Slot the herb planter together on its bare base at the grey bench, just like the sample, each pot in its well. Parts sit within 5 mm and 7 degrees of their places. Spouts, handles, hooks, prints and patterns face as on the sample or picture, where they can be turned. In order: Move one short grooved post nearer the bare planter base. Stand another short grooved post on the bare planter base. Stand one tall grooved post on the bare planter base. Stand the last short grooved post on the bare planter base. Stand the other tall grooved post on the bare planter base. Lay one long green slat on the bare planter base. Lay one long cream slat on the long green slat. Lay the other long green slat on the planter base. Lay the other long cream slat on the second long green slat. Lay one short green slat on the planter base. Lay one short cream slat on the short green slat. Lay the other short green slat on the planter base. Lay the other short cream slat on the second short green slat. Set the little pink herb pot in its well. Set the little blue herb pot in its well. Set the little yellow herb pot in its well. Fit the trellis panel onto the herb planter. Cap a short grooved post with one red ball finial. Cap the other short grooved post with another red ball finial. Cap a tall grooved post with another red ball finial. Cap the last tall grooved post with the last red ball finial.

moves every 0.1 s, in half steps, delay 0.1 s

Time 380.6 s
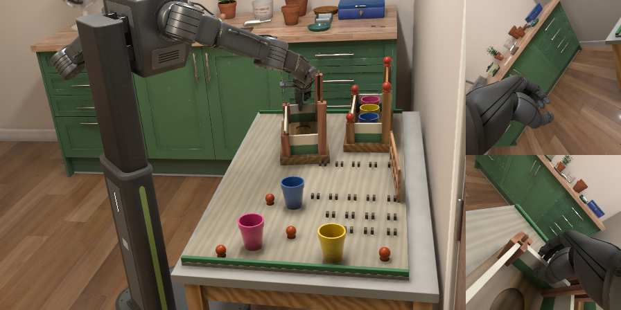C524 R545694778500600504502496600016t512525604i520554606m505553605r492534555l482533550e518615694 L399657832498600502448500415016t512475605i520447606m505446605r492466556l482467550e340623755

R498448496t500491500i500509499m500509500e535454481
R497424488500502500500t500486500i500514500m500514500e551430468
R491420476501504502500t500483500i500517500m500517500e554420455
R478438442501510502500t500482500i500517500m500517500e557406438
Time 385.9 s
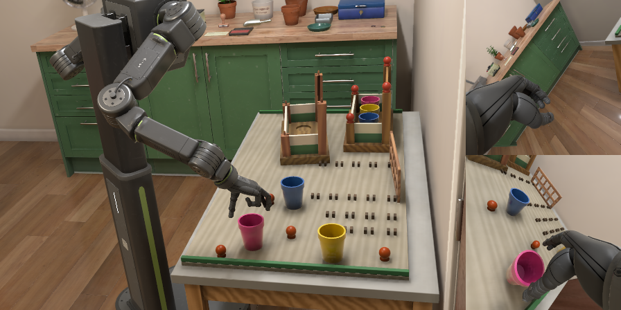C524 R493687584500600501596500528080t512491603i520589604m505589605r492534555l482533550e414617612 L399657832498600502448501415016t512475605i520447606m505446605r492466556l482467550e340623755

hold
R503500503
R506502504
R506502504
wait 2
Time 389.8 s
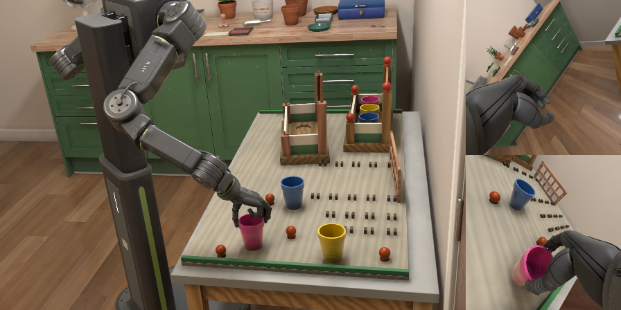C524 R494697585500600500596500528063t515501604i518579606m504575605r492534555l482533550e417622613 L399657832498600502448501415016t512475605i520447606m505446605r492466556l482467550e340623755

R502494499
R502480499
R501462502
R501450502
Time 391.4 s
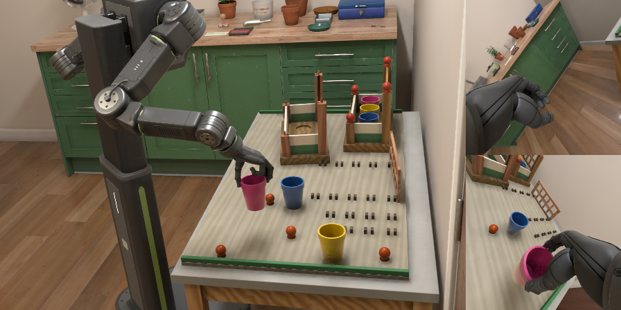C524 R499670602500600499595500532063t514501605i518579606m503575605r492534555l482533550e410623622 L399657832498600502448501415016t512475605i520447606m505446605r492466556l482467550e340623755

R536446616502472499500e514508496
R537456617503464501500e521494470
R538464619503458501500e533498458
R536470620503454501500e548502451
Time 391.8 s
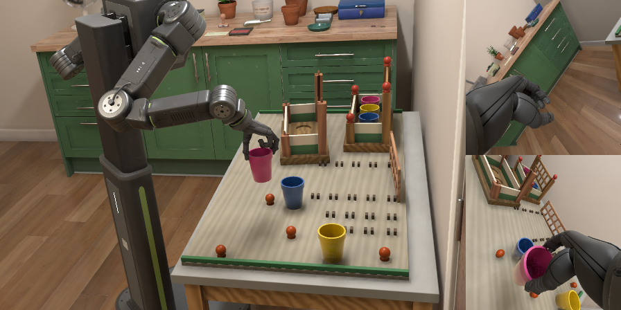C524 R504662620500600499589501546063t514501605i518579606m503575605r492534555l482533550e412624621 L399657832498600502448501415016t512475605i520447606m505446605r492466556l482467550e340623755

R537474622503452501500e563494436
R537478622503452501500e580496434
R536482625503454501500e597508442
R537484624503454501500
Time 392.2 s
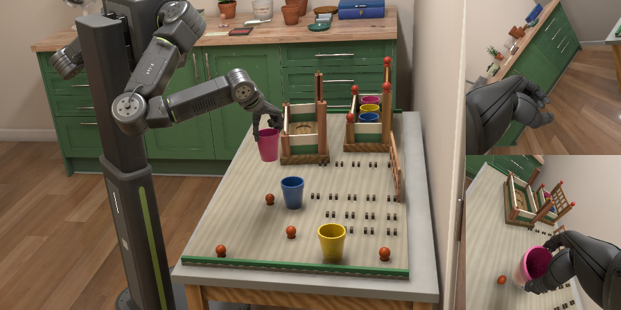C524 R510657641500600499572501569063t514501605i518579606m503575605r492534555l482533550e422624611 L399657832498600502448501415016t512475605i520447606m505446605r492466556l482467550e340623755

R537486624503454501500e631516455
R537488624503452501500e649502455
R536490625503452501500e662494465
R536494625503452501500e678480475
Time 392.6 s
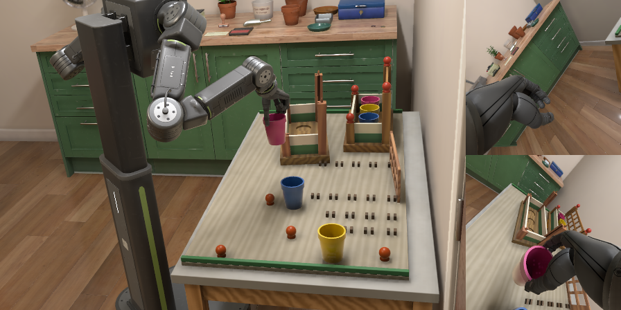C524 R517655663499600500550501587063t514501605i518579606m503575605r492534555l482533550e445626602 L399657832498600502448501415016t512475605i520447606m505446605r492466556l482467550e340623755

R536496625503454501500e683478495
R535498623503454501500
R537498622502454499500
R537500622502454499500
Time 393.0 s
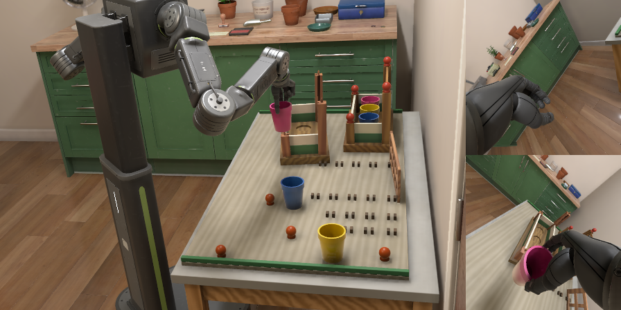C524 R524654688499600500520500598063t514501605i518579606m503575605r492534555l482533550e484624603 L399657832498600502448501415016t512475605i520447606m505446605r492466556l482467550e340623755

R537502622502454499500e632506591
R537504622501454502500e621500600
R536506620501454502500e611492607
R536510620503454501500e599490615
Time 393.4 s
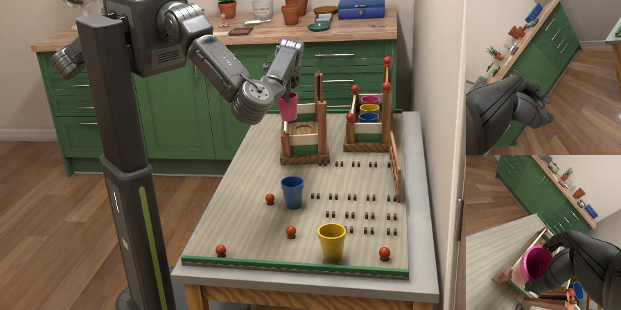C524 R530655707498600499495501600063t514501605i518579606m503575605r492534555l482533550e501625616 L399657832498600502448500415016t512475605i520447606m505446605r492466556l482467550e340623755

R537512622502454499500e589484622
R536514625502460499500e579476627
R536516625502466499500e569468629
R536522625502474499500e550472631
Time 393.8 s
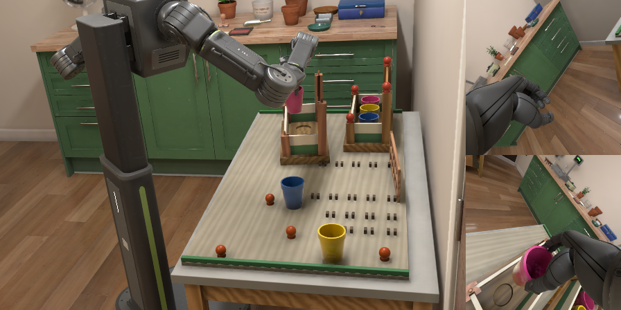C524 R537658732498600499467500594063t514501605i518579606m503575605r492534555l482533550e521621643 L399657832498600502448500415016t512475605i520447606m505446605r492466556l482467550e340623755

R537528622502482499500e530484636
R535536618502488499500
R534542612
R528538593501498497500
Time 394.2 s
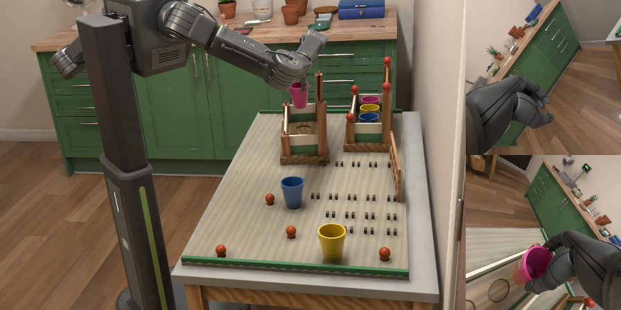C524 R543663751497600499458500591063t514501605i518579606m503575605r492534555l482533550e525619662 L399657832498600502448500415016t512475605i520447606m505446605r492466556l482467550e340623755

R521532570
R511518539
hold
R502502499
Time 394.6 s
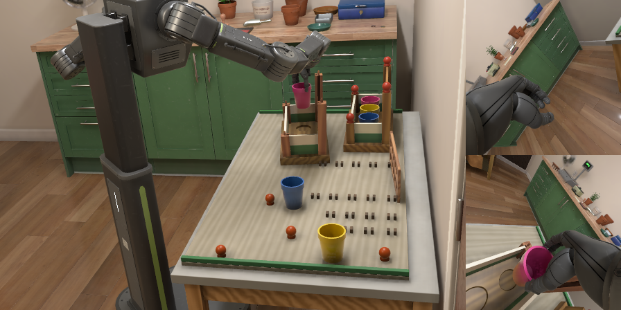C524 R546668763498600499458500591063t514501605i518579606m503575605r492534555l482533550e523618680 L399658832498600502448500415016t512475605i520447606m505446605r492466556l482467550e340623755

hold
hold
hold
hold
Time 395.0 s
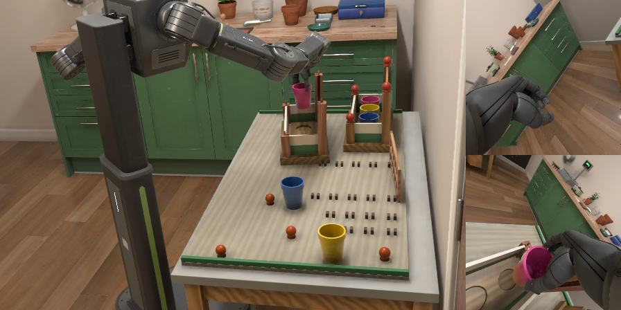C524 R546668763498600499458500591063t514501605i518579606m503575605r492534555l482533550e523618680 L399657832498600502448500415016t512475605i520447606m505446605r492466556l482467550e340623755

R498498496
R497498495
hold
R497498495
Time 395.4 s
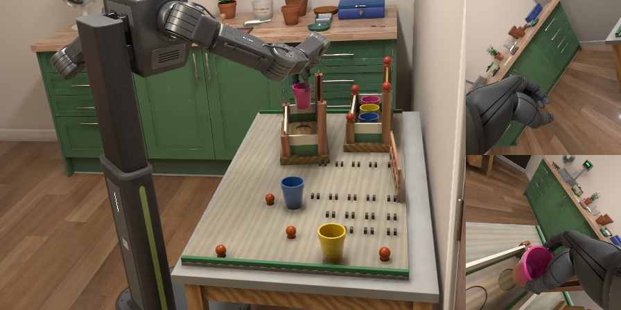C524 R546668763498600499458500591063t514501605i518579606m503575605r492534555l482533550e523618679 L399657832498600502448500415016t512475605i520447606m505446605r492466556l482467550e340623755

hold
hold
hold
R498518496500498504500
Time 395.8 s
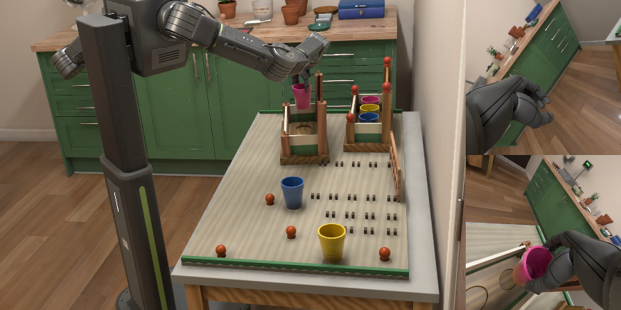C524 R546668763498600499458500591063t514501605i518579606m503575605r492534555l482533550e523618679 L399657832498600502448500415016t512475605i520447606m505446605r492466556l482467550e340623755

R497542495497498508500
R497566495
R498576496
R498580496
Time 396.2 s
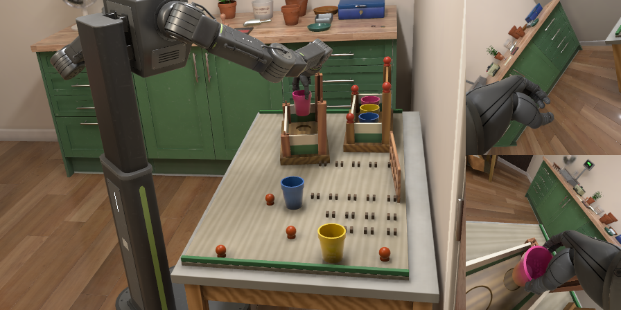C524 R546677762495600498457500590063t514501605i518579606m503575605r492534555l482533550e521619682 L399657832498600502448500415016t512475605i520447606m505446605r492466556l482467550e340623755

R498574496
R498558496
R499540498
R499520498
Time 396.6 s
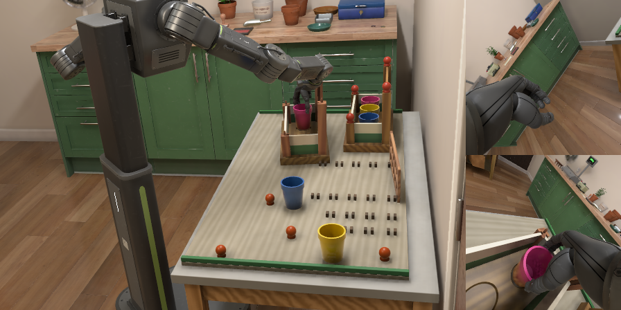C524 R546690762495600498457500590063t514501605i518579606m503575605r492534555l482533550e516621690 L399657832498600502448500415016t512475605i520447606m505446605r492466556l482467550e340623755

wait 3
Rt499500500i500499500m500499500
Rt500499500i500499500m500499500
Ri500501500m500501500
Rt500499500i500503500m500501500
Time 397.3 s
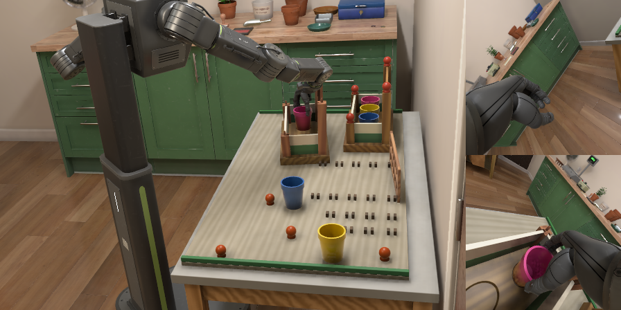C524 R546691762495600498457500590069t514498605i518582606m503578605r492534555l482533550e516621691 L399657832498600502448500415016t512475605i520447606m505446605r492466556l482467550e340623755

Rt500498500i500504500m500502500
Rt500497500i500504500m500503500
Rt500495500i501505500m501508500
Rt499496500i501503500
Ri501501500m501505500
Ri501499500m501501500
hold
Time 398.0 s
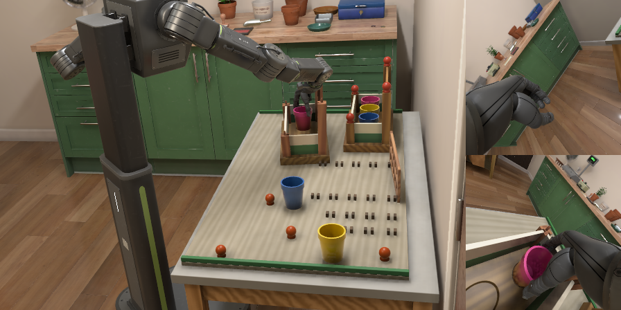C524 R546691762495600498457500590078t513494605i519585606m505585605r492534555l482533550e516621691 L399657832498600502448500415016t512475605i520447606m505446605r492466556l482467550e340623755

Rm501500500
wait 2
R499476498t500497499i500504499m500504500
R498452496
R497422488
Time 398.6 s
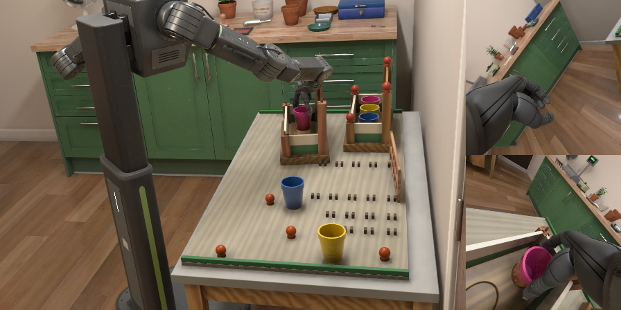C524 R546688762495600498457500590080t513492604i520588605m505588605r492534555l482533550e517621688 L399658832498600502448500415016t512475605i520447606m505446605r492466556l482467550e340623755

R496404478
R494390463
R493384451
R490386436
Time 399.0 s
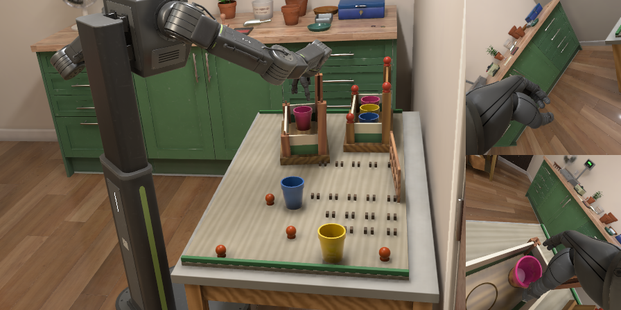C524 R545672758496600498457500590080t513491604i520589604m505589605r492534555l482533550e522620678 L399657832498600502448500415016t512475605i520447606m505446605r492466556l482467550e340623755

R488392426
R486402414
R486412403
R483422393
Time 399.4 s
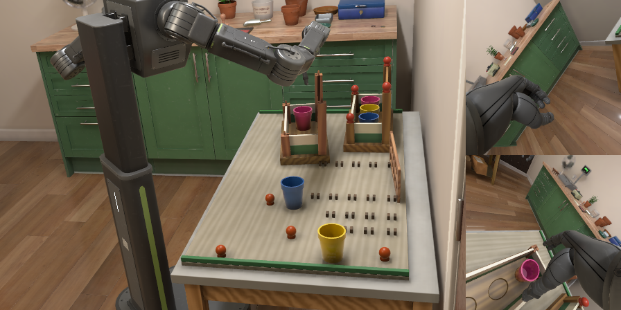C524 R543652743496600498458500591080t513491604i519589604m505589605r492534555l482533550e527614657 L399657832498600502448500415016t512475605i520447606m505446605r492466556l482467550e340623755

R483432387
R482444380499502503500
R480452377499506503500
R481462372499516503500
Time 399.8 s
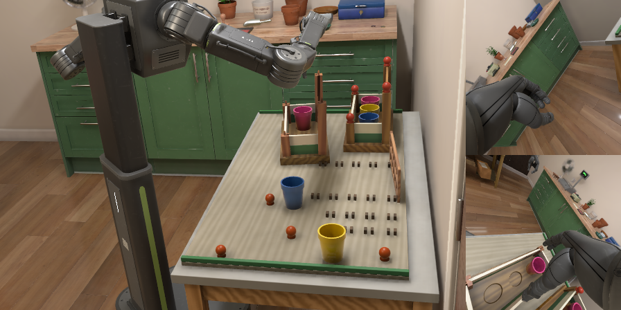C524 R540642726496600498458500591080t513491604i519589604m505589605r492534555l482533550e527611642 L399657832498600502448500415016t512475605i520447606m505446605r492466556l482467550e340623755

R481472372501526502500
R480482377500534500500
R480490381500540500500
R482498389500544500500
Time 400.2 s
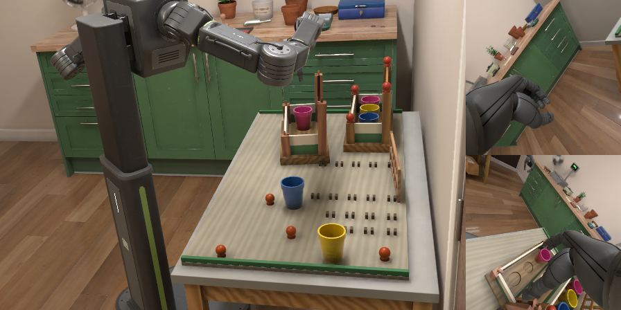C524 R536637701496600500477499597080t513491604i519589604m505589605r492534555l482533550e516597612 L399657832498600502448500415016t512475605i520447606m505446605r492466556l482467550e340623755

R483502397500544500500
R484508404500544500500
R486514407498544501500
R486520407498544501500e436378470
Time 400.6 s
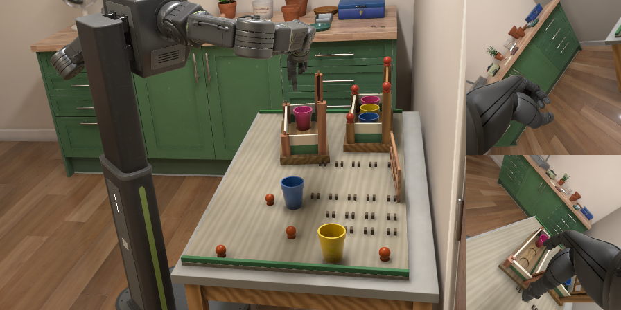C524 R534638685496600501501499600080t513491604i519589604m505589605r492534555l482533550e506578600 L399657832498600502448500415016t512475605i520447606m505446605r492466556l482467550e340623755

R487524409499546498500e439398482
R485528410499546498500
R486534412499544498500
R487540416499544498500
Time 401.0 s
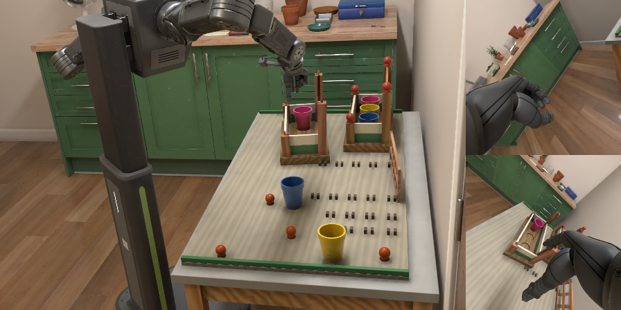C524 R531643669497600502529499596080t513491604i519589604m505589605r492534555l482533550e495558596 L399657832498600502448500415016t512475605i520447606m505446605r492466556l482467550e340623755

R488546417499544498500
R488550422498544501500e517450532
R488556426498544501500e529470529
R491562429497544499500e534496522
